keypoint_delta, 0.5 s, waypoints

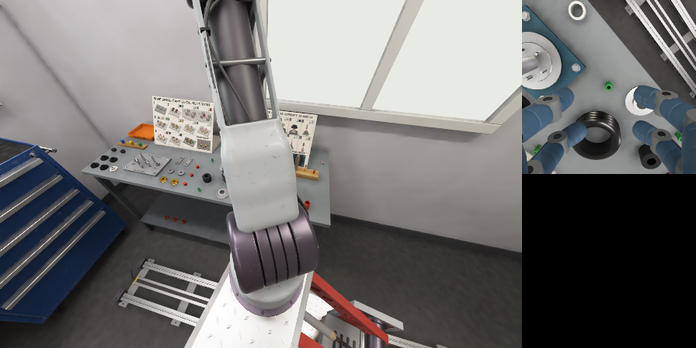R -110 561 534, 0 100 0, -81 0 -58, 53, tips 18 -39 147, 18 30 147, -18 30 147, -18 -30 147. Base. Camera 1518, 0 72 69, 100 0 0

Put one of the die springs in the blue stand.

R500604503479499497520500508t500514500i500494500m500494500r500506500 B500500500
